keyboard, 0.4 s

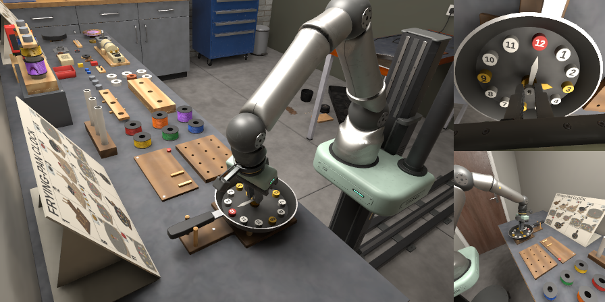R 102 531 576, 20 95 24, -76 0 65, 15. Camera 600, 3 57 82, 100 -6 0

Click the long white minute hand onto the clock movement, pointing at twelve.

> f1 x7
